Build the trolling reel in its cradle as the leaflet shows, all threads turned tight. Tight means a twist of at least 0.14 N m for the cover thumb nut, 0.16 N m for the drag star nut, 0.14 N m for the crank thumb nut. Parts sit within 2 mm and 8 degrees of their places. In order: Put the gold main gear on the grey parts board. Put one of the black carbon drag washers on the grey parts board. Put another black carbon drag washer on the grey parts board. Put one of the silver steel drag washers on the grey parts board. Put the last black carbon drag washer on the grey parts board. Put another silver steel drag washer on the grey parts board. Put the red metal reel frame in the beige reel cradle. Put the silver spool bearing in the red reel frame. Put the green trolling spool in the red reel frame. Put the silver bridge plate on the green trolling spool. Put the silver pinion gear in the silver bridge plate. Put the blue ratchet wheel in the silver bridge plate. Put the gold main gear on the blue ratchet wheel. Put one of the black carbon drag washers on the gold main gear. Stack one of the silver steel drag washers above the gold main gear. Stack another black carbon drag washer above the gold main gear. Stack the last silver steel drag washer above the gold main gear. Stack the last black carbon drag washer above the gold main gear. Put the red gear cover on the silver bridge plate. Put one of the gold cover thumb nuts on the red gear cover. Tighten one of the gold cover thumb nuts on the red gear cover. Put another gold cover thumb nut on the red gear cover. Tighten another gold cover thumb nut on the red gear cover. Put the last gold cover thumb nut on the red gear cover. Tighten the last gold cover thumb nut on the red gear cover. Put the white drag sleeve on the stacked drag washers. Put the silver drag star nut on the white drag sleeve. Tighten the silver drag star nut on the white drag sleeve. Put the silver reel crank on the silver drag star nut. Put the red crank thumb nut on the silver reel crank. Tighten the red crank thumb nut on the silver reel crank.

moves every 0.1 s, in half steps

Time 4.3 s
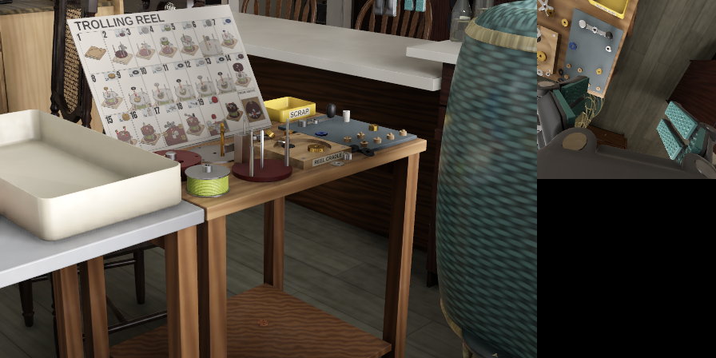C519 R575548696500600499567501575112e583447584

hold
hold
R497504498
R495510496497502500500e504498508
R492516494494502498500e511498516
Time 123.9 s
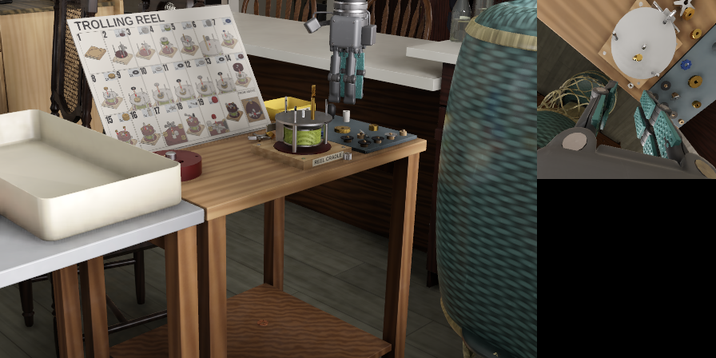C519 R539578623500600500546500589040e643475664

R531598496500568500500e480486487
R522596497500550500500e466492495
R514580498500532500500
R508556499500516500500
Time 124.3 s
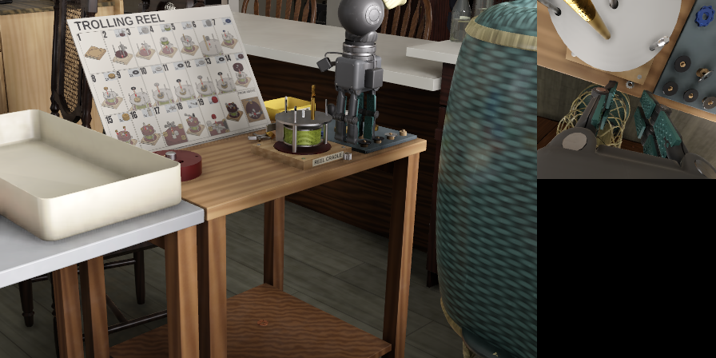C519 R544598622500600500572500569040e637473662

R503534500500508500500
R503516500
hold
hold
hold
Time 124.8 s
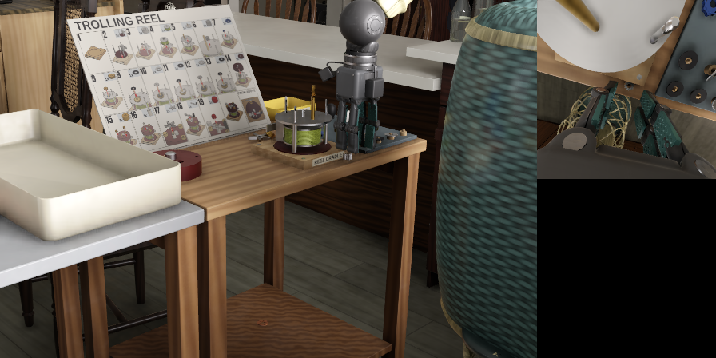C519 R544601622500600500573500568040e634473662

R498500499
hold
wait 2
R500510500500500500486
R499518502e488508506
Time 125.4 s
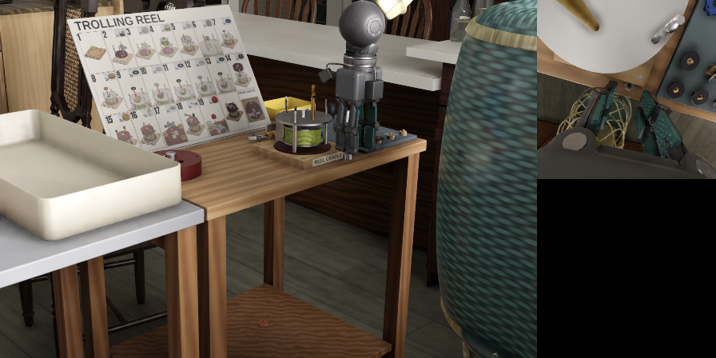C519 R544602622500600500573500568037e633473662

R497522500e484508508
R497522500e485506506
R499518502
R500512500
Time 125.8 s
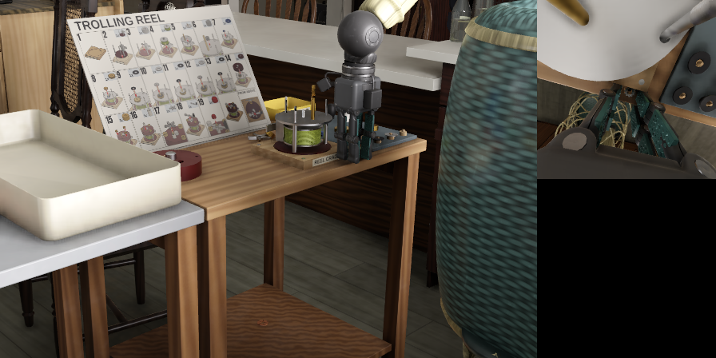C519 R544606623500600500573500568026e630475663

R500504500
hold
R500498500500500500481
R500500500
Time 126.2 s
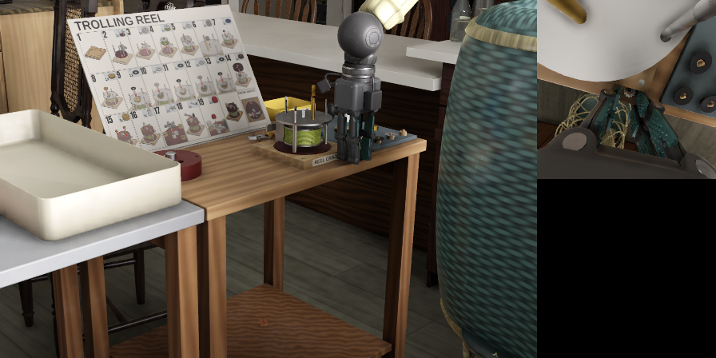C519 R544607623500600500573500568018e630475663

hold
R498500499
hold
hold
hold
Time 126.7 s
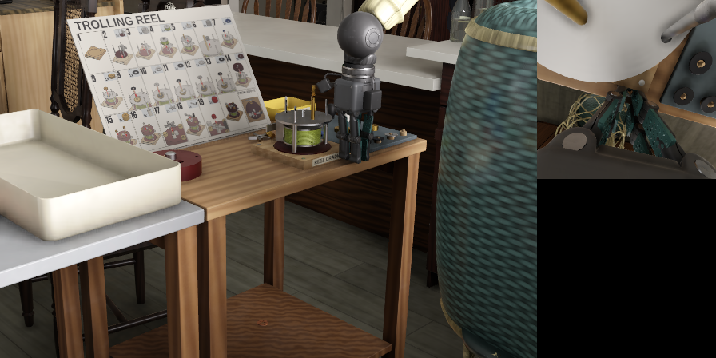C519 R543607623500600500573500568012e630475663

R500476500
R500452500e535490494
R498436499e543490493
R498430499e544488488
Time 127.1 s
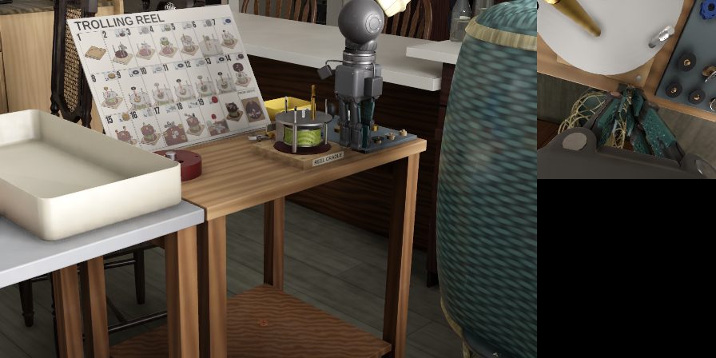C519 R543598623500600500573500568012e636473662

R494414501e549486485
R489394502e550484480
R479388504e539484479
R467392507e517484481
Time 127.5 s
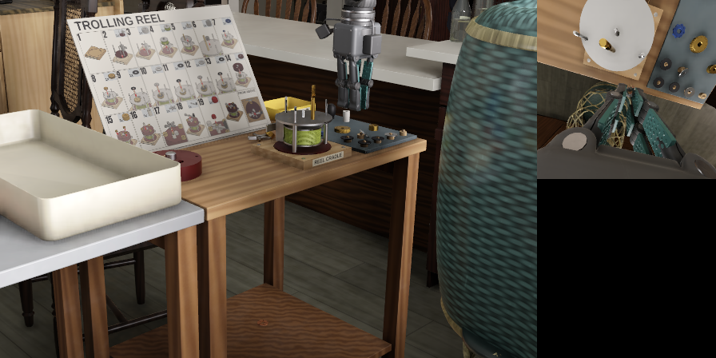C519 R541577623500600500573500568012e646470658

R445410516e487484485
R426436521e454486490
R416490524e426496499
R422542523502500501500e416506508
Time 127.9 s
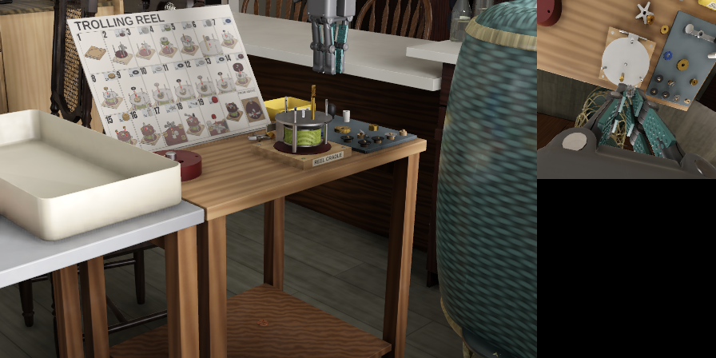C519 R527564627501600500573500568012e638468656

R451572515e433514512
R481574505e457514513
R500556500e477512510
R501538498
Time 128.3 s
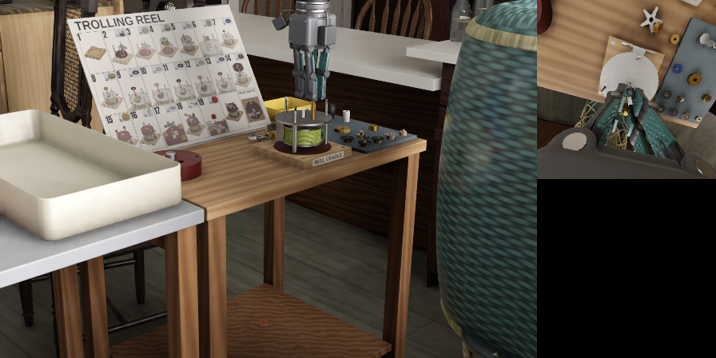C519 R521578629500600500573500568012e627470658

R501520498
hold
hold
hold
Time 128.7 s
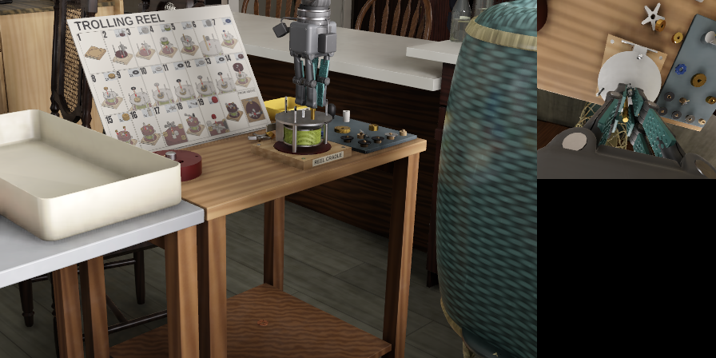C519 R521581629500600500573500568012e626471659

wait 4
R498502499
R500506500
R500508500
R500508500
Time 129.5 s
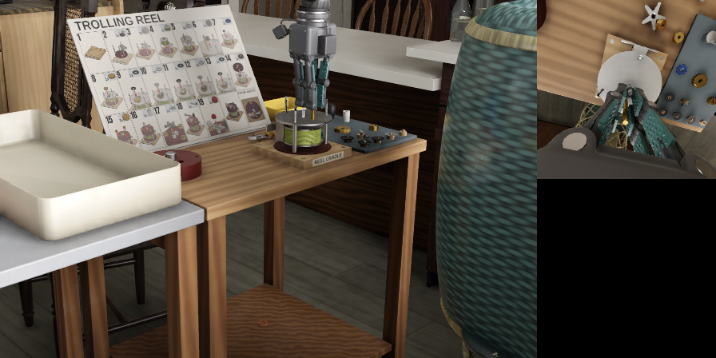C519 R521582629500600500573500568012e626471659

R500510500
R500510500
R500510500
R500506500
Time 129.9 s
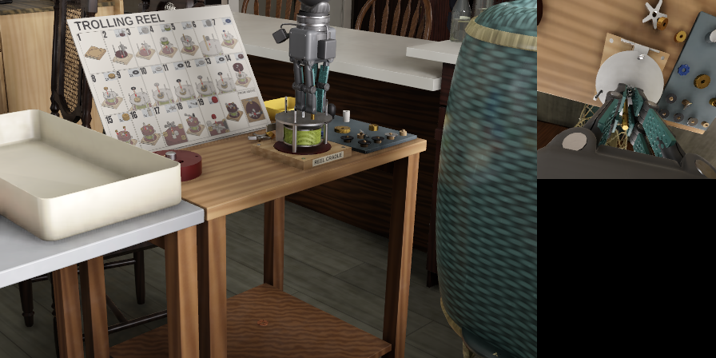C519 R521584629500600500573500568012e625471659

hold
hold
R500508497
R500516497
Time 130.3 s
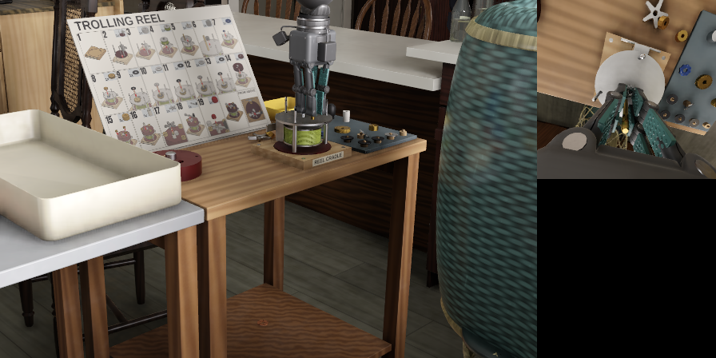C519 R521585629499600500573500568012e624471659

R500516500
R500510500
hold
hold
R500500500
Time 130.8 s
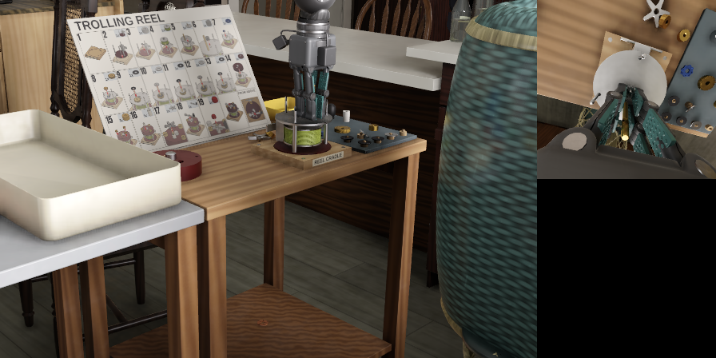C519 R521587629499600501573500568012e623471659

hold
hold
hold
R498500499500500500510
R498500499500500500508
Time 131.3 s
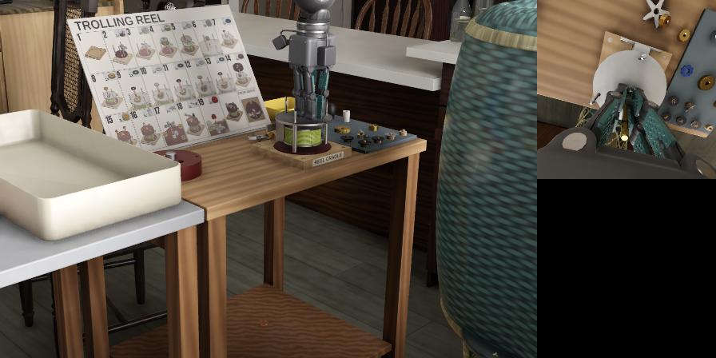C519 R521587629500600500573500568013e623471659

hold
hold
hold
hold
R501474498
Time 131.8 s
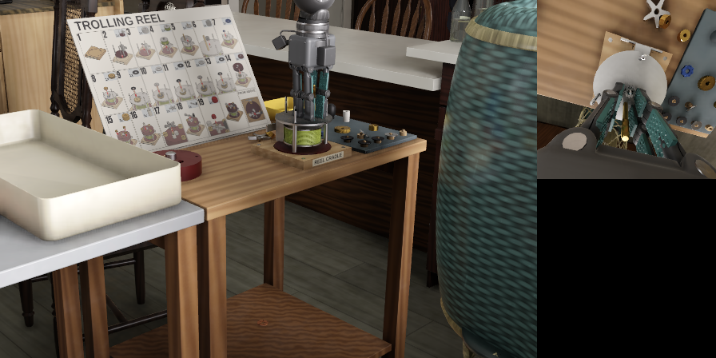C519 R521587629500600500573500568020e623471659

R501446498
R501416498e536486489
R500408503498500499520e540488490
R506428522e540496498
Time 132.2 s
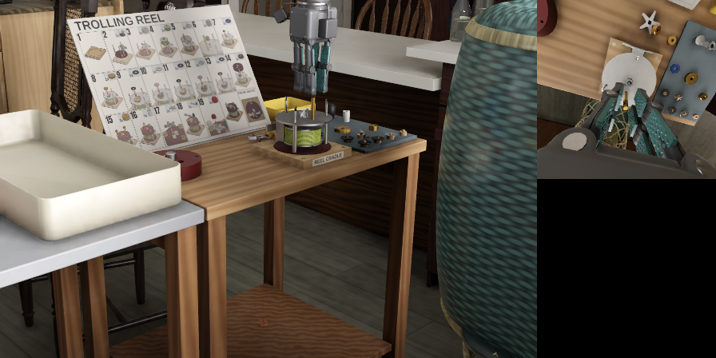C519 R521571629499600500573500568025e630468657

R512460544e537508511
R519500575e535524527
R523532595e534536538
R524558594e526544542
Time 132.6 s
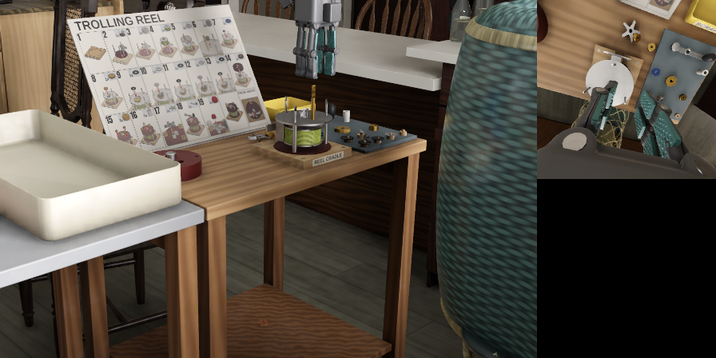C519 R525569644500600499573501568040e638473662

R521574584e517544541
R517588571e504542538
R514594558e496540535
R510590543e488534529
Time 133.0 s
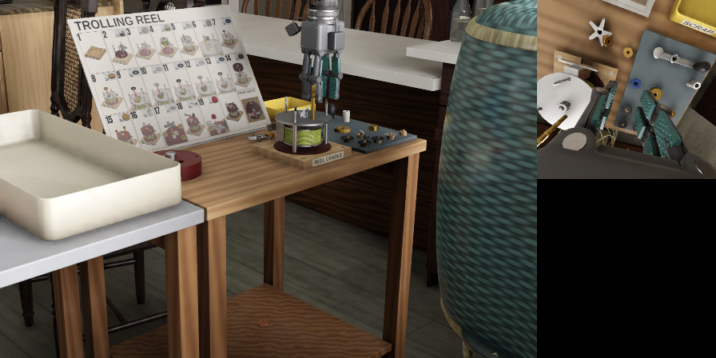C519 R529587659500600499573501568040e640482670

R507576528e486526522
R505554514e486518515
R501534506e491510508
R499516502e495504504
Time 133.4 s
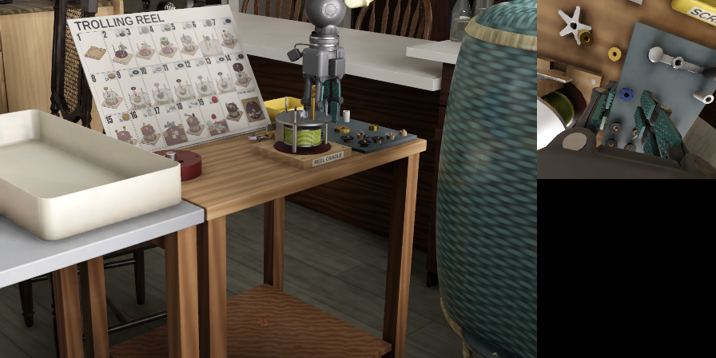C519 R530600664500600499573500568040e637487674

R500504500
hold
hold
hold
hold
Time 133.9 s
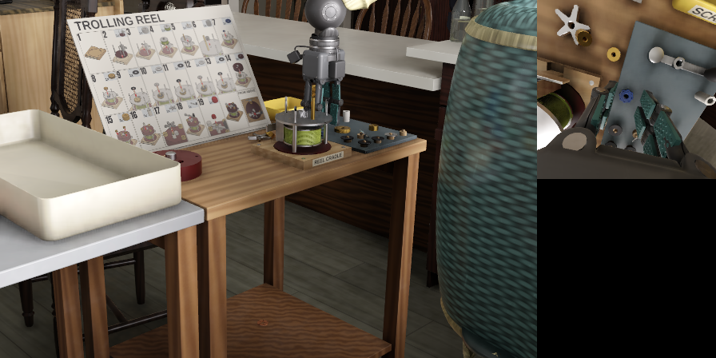C519 R530600664500600500573500568040e637487674

hold
R501516498502500501494
R501530498
R501528498
